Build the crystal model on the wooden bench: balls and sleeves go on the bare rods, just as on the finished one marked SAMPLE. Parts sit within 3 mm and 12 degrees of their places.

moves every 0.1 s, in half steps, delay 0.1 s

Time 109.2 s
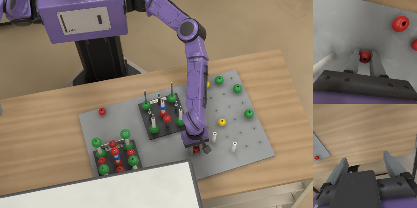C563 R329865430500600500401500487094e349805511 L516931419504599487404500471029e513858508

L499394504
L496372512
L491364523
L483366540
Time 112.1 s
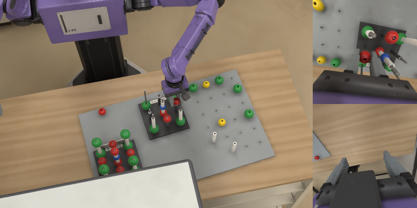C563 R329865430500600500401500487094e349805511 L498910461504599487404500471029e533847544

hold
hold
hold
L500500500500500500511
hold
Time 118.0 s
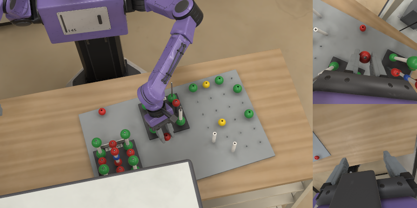C563 R329865430500600500401500487094e349805511 L489893419523590463416499445029e510837513

L480460636503494500500
L480470639
L479482641503494500500
L480494642
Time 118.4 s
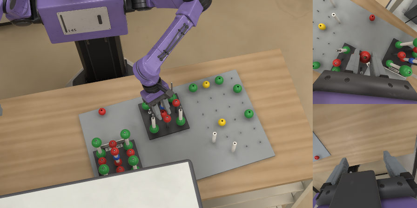C563 R329865430500600500401500487094e349805511 L486886439524590464418499443029e518831527

L479512641503494500500
L479530633
L483560614503494500500
L487582589
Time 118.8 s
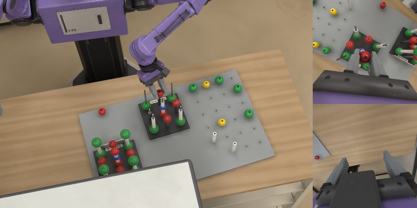C563 R329865430500600500401500487094e349805511 L483888461525590465419500441029e525832540

L491592556
L494584528
L497558510502500501500
hold
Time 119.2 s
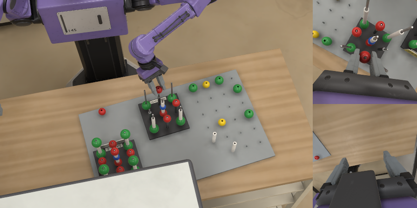C563 R329865430500600500401500487094e349805511 L482901470526590466420500440029e529837543

hold
hold
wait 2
L500504500
L499506502
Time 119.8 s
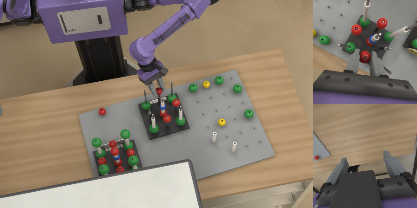C563 R329865430500600500401500487094e349805511 L481903470525591466420500440029e530838543

L500516503
L499522502
L500530500
L500530500
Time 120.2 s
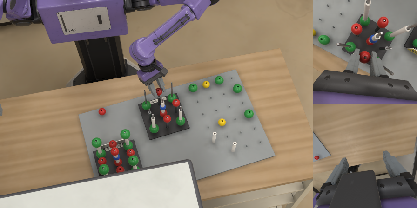C563 R329865430500600500401500487094e349805511 L481905470526591466420500440029e530839542

L500530500
L500524500
L500518500
hold
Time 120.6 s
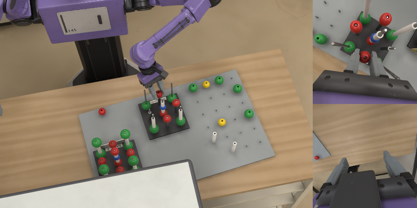C563 R329865430500600500401500487094e349805511 L481910470526591466420500440029e530840541

hold
hold
hold
L500500500500500500511
hold
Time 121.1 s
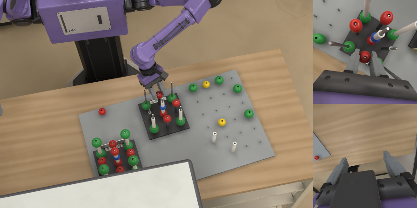C563 R329865430500600500401500487094e349805511 L481911470525591466420500440029e530841541

hold
hold
L500494500
L499470502
L500440500
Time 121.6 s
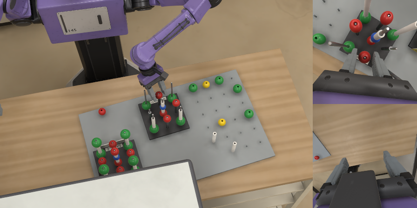C563 R329865430500600500401500487094e349805511 L482911470525591466420500440040e530841541

L500406500
L497382500
L484378498502504501500
L464390496503510502500
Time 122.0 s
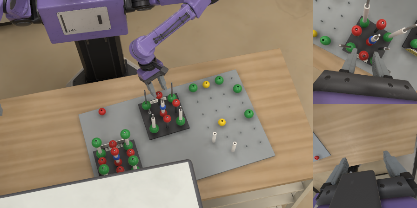C563 R329865430500600500401500487094e349805511 L482900470525591466420500440040e529838544

L427430491508522506500
L395472485512530507500
L371510483516538509500
L363532481517540510500
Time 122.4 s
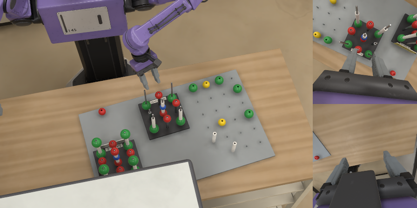C563 R330865430500600500401500487094e349805511 L473886469521592467415500447040e525831542

L361546483517540510500
L364554482519540509500
L369562483519540509500
L371570483517538507500
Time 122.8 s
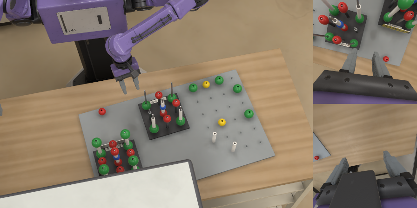C563 R329865430500600500401500487094e349805511 L452891466511596473406501465040e515827528

L377580485515536506500
L385592485515534506500
L399604488514530505500
L417612491512526504500
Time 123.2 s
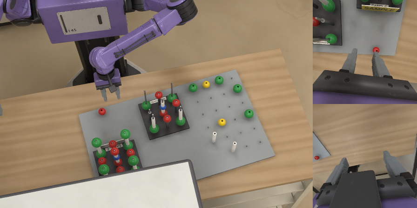C563 R329865430500600500401500487094e349805511 L433903464504598481401501484040e503830513

L442606495
L465592497503510502500
L484562498
L494536501
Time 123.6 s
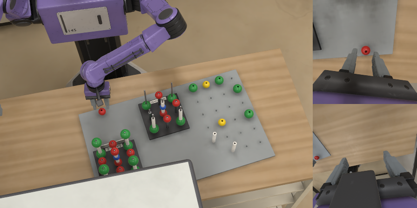C563 R329865430500600500401500487094e349805511 L422919462501599486400500495040e494837503

L500514500500502500500
hold
hold
hold
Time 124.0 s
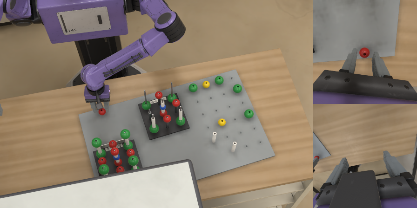C563 R329865430500600500401500487094e349805511 L422923462500599486400500496040e493839501

L500520503
L500538503
L500548503
L500544503
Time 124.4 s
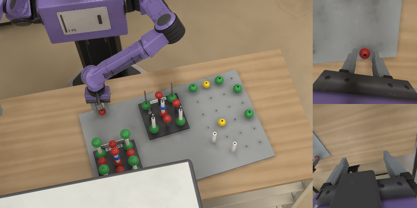C563 R329865430500600500401500487094e349805511 L422926463501599486400500497040e493840501

L500530500
hold
hold
hold
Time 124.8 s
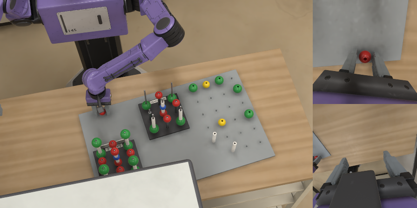C563 R329865430500600500401500487094e349805511 L422931463501599486400500497040e493843499

L500500500500500500481
hold
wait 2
L500496500
L502474501499500502490
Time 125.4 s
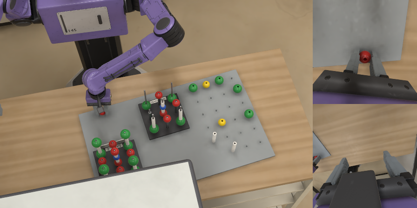C563 R329865430500600500401500487094e349805511 L422931463501599486400500497029e493843499

L506446499
L525418496500496500500
L549402491500492500500
L578404488501488498500
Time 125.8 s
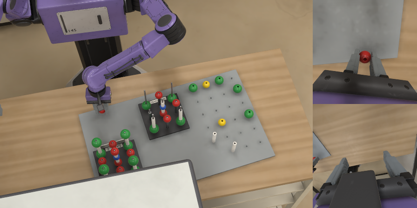C563 R329865430500600500401500487094e349805511 L422925462500599486400499496029e494840501

L599412483500484500500
L616426481501482498500
L625438478501482498500
L631450477501480498500
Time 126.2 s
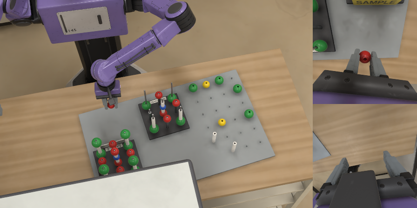C563 R329865430500600500401500487094e349805511 L436911460501599486401499489029e504835510

L634458476501480498500
L637468476500478500500
L634478476500480500500
L613496481501484498500
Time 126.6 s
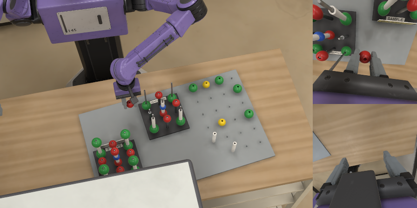C563 R329865430500600500401500487094e349805511 L456903456502599486402499479029e515834520

L585512485501488498500
L550516492
hold
L508506499
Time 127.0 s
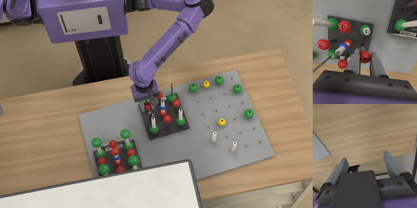C563 R330865430500600500401500487094e349805511 L471904453503599487404499471029e521837526

hold
hold
hold
L500502500
L500506500
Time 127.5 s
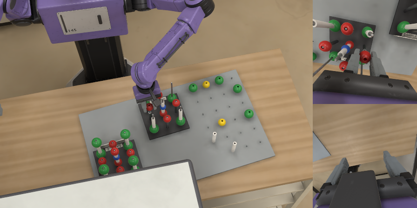C563 R329865430500600500401500487094e349805511 L472904453504599487404500471029e521837526

L500514500
L500524500
L500532500
L500538500
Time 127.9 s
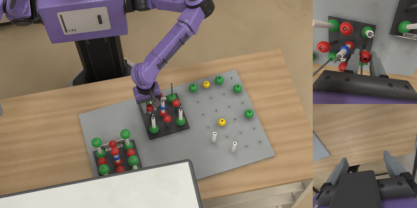C563 R329865430500600500401500487094e349805511 L472907453504599487404500471029e521838526

L500530500
hold
hold
hold
